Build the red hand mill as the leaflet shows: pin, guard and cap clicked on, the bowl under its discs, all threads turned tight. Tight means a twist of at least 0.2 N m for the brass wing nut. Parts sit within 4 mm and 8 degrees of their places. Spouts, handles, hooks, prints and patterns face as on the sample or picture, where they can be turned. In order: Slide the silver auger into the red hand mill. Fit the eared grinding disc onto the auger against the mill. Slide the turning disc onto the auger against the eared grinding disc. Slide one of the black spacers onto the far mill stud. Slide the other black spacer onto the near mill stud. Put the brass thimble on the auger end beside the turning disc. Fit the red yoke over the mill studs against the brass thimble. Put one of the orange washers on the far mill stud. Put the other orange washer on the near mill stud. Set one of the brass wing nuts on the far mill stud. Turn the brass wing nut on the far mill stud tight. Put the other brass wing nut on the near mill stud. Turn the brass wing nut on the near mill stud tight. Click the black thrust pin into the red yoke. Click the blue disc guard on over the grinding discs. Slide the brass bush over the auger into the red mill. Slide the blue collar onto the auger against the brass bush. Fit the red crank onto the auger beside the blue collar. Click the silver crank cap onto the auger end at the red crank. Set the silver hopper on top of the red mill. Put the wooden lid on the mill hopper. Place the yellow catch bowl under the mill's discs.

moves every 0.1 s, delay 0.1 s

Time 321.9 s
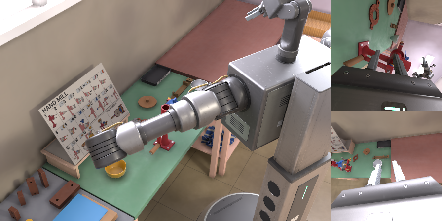C541 R594700645430566528537500593032e701672628 L481774543542543580522410537038e456700439

L491507514487493511500
L489507509487494512500
L488506505486494512500
L487506501486495512500
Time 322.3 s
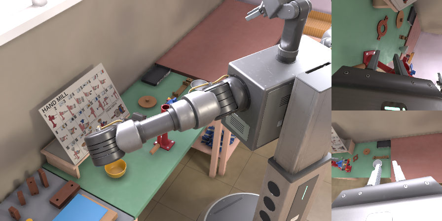C541 R594700645430566528537500593032e701672628 L477777547527561574531421553038e455700442

L485506497486497513500
L483506493486498513500e495498511
L482506489486498513500e495497512
L483506488486499513500
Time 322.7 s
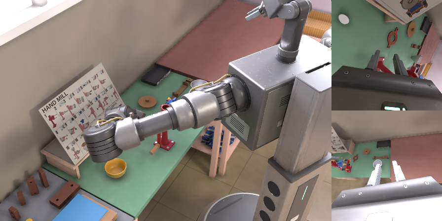C541 R594700645430566528537500593032e701672628 L470780544509580559542444571038e453700447

L483506487486499512500
L482505486486499512500
L482505486485499513500
L482505487485499513500
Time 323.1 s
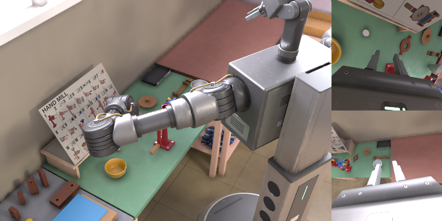C541 R594700645430566528537500593032e701672628 L463782539494590543549465580038e451700451

L483505487486499512500
L484504488487499511500
L485505490489499510500
L487510493491499508500
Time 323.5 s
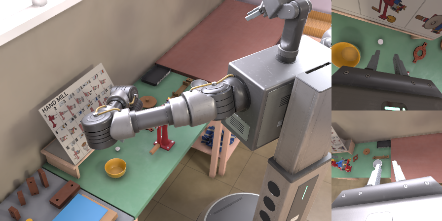C541 R594700645430566528537500593032e701672628 L456783534478594525552490585038e449702461

L489516496494499505500
L491517499496499503500
L494515501
L497509501
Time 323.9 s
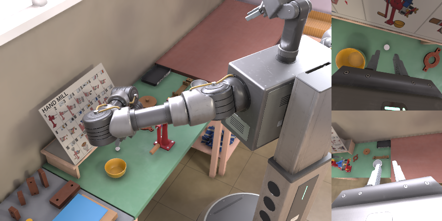C541 R594700645430566528537500593032e701672628 L451789533471594517551500586038e448705468

hold
hold
hold
hold
L498508502
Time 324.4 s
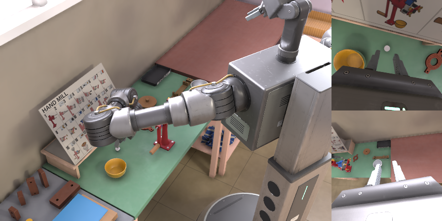C541 R594700645430566528537500593032e701672628 L451791533471594517551500586038e448706468

L496517504
L495522504500501500500
L494521504
L495517502
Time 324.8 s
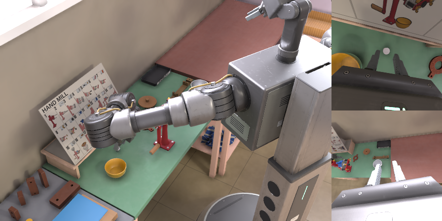C541 R594700645430566528537500593032e701672628 L449798535471594517552500585038e448709469

L496513502
L498507501
hold
L500500500
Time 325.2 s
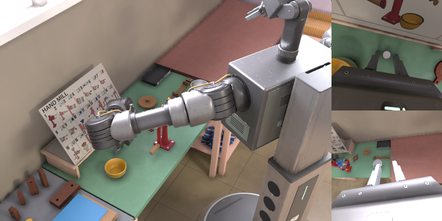C541 R594700645430566528537500593032e701672628 L447803535471594518552500585038e449712469

hold
L500500500500500500471
hold
hold
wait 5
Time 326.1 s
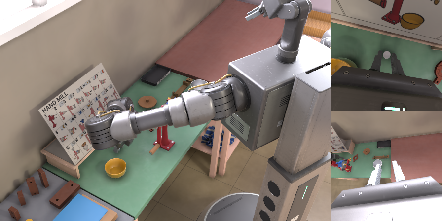C541 R594700645430566528537500593032e701672628 L447803535471594518552500585021e449712469

hold
hold
R493506495499496502468 L503489498
R485514488499492503500 L507479497e497488497
R478522482499489505500 L510473496501500499500e498485496
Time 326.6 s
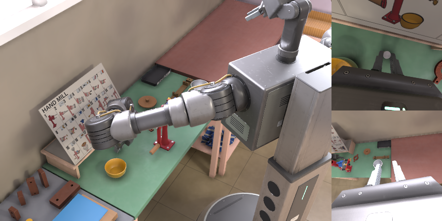C541 R593701644429565526535501594032e701673628 L448801535471594518552500585020e449711469

R473526479498486506500 L512473497503499498500e499487492
R468530475497483507500 L512478500505498496500e500490489
R467531474497482507500 L511486504507498494500e501492486
R467532473498482508500 L512494508509498491500
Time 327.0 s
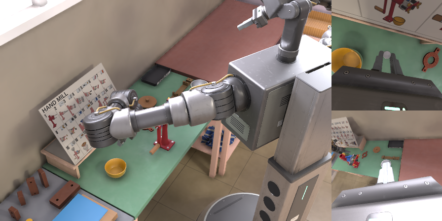C541 R582712636420560509515505599000e698681631 L453790534473594522551495586020e448706466

R467531473498482508500 L513499510512498490500
R468531473497482508500 L514501511513497489500
R468531473497482508500 L514500512514496488500
R468532473498482507500 L514500512514497488500
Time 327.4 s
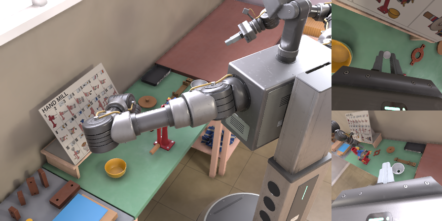C541 R568725624415551485488509599000e689693636 L458789538485592535545475585020e450704458

R469531474498483507500e467528508 L514500513515497489500
R469532473497483508500e463526507 L514500513515496489500
R469532473497483508500e460527505 L514499512514496488500
R470531474498483507500e458529502 L513499511514497488500
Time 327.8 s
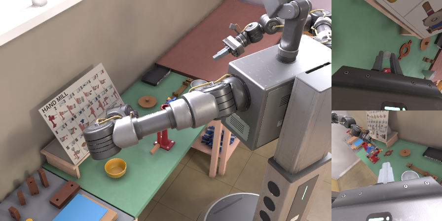C541 R554739613417541461462510592000e675705639 L464789543498585553535451580020e452704451

R470531475498483507500e455527500 L513499511515497489500
R470531474498482507500 L514498509515497489500
R471531474498482507500 L513496506514497489500
R471530475497483507500 L512494500514497489500
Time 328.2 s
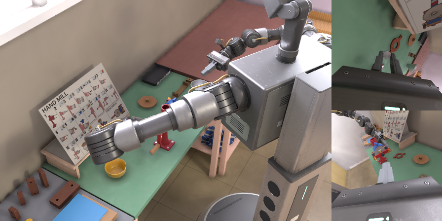C541 R541753602427531439438507578000e655716640 L470788548509571570521430569020e453705447

R472532474497483507500 L513491494515497489500
R472529474498484506500 L512488488515497489500
R473526474499486505500 L511486483515498489500
R476518472499491504500 L511484477515498490500
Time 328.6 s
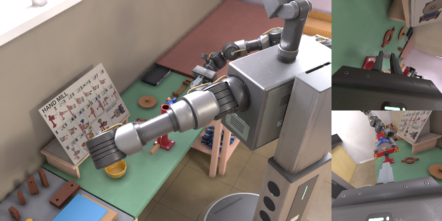C541 R529765591442521421420503560000e632724635 L475785546515553583505415553020e455705442

R479510471499495502500 L511481471516498490500
R485504477500498501500 L511479467516498490500
R490501484 L510478466515499490500
R495500492 L509481470514499491500
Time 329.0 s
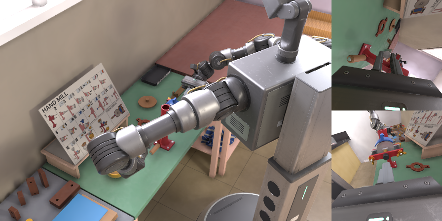C541 R519771579449518416414500551000e617728628 L480777534519531593491406533020e458702436

L509484476512499493500
L512488488509499495500
L513491500506500496500
L512495509504500497500
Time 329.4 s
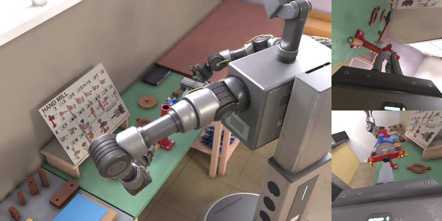C541 R518771577449518416414500552000e616729628 L484770524520513597480403517020e459703434

L509498511
L505500507
L502500503
hold
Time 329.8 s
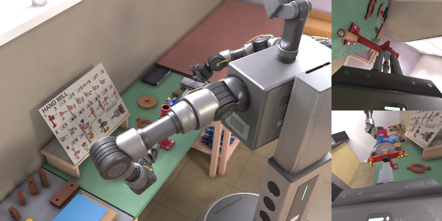C541 R518771577449518416414500552000e616729628 L488769527520509598478403513020e459706435

hold
hold
R500500499 L501500500
R499500497 L502500501
R498500496 L503500502
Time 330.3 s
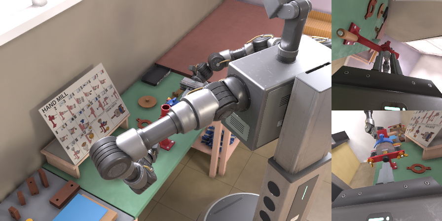C541 R518771577449518416414500552000e616729628 L488769528520509598478403513020e459706435

R498499496 L503499502
R498499495 L503499503
R498500495 L503500504
R498500497 L503500504
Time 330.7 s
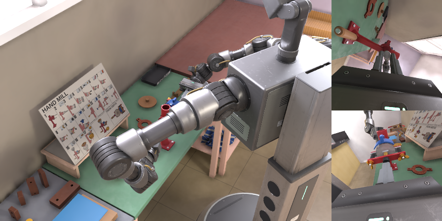C541 R517771575449518416414500552000e615729627 L489768529520509598478403513020e459707435

R499500499 L502500504
L503500505
R500500500 L504500506
L500500500
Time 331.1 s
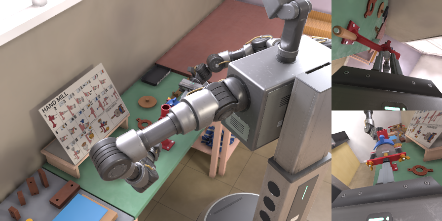C541 R516771574449518416414500552000e615729627 L490769530520509598478403513020e459707436

hold
R501500501
hold
hold
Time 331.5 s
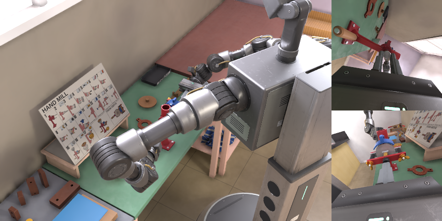C541 R517771575449518416414500552000e615729627 L490769530520509598478403513020e459707436

hold
L500499500
L500498500
hold
hold
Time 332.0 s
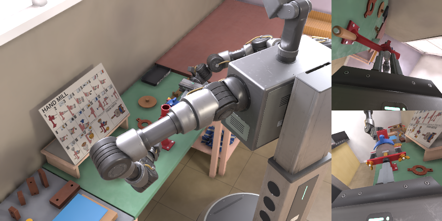C541 R517771575449518416414500552000e615729627 L489768530520509598478403513020e459707436

hold
L501500501
L502500503
L503500505
L500500500
hold
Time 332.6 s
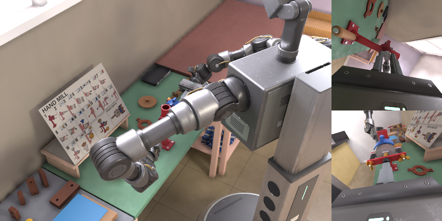C541 R516771574449518416414500552000e615729627 L490768530520509598478403513020e459707436

hold
hold
hold
hold
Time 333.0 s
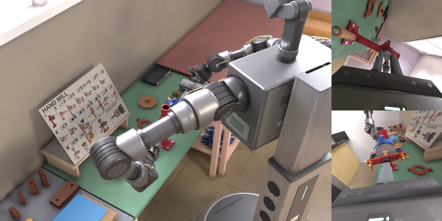C541 R517771575449518416414500552000e615729627 L489768530520509598478403513020e459707436

L501499502
L502498503
L501498503500500501500
L500499502
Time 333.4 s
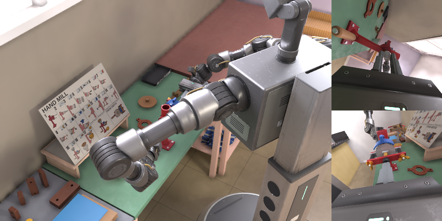C541 R517771575449518416414500552000e615729627 L490768530520509597478403514020e459707436

L500500501
L500501501
L501501500
L502502499
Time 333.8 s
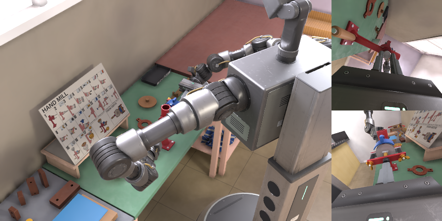C541 R517771575449518416414500552000e615729627 L490768531520509598479403513020e459708436

L502501498
L502500498
L502499499
L502498499
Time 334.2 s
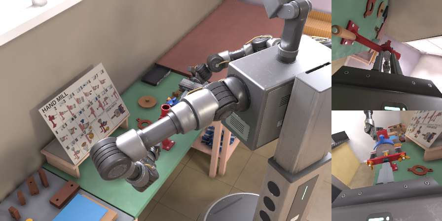C541 R517771575449518416414500552000e615729627 L490769530520509598479403513020e459708436

hold
L501498500
L500498500
L499498501
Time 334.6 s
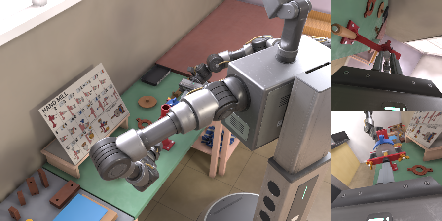C541 R517771575449518416414500552000e615729627 L490768530520509598479403514020e459707436

hold
L500500500
hold
hold
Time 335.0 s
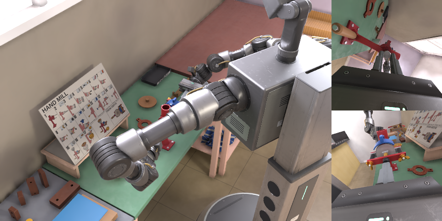C541 R517771575449518416414500552000e615729627 L490768531520509597479403514020e459707436

hold
L501499501
L502499503
L503499504
hold
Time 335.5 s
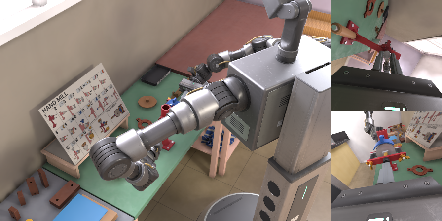C541 R517771575449518416414500552000e615729627 L490768531520509598479403514020e459708436

L500500500500500500500
L500499500
hold
hold
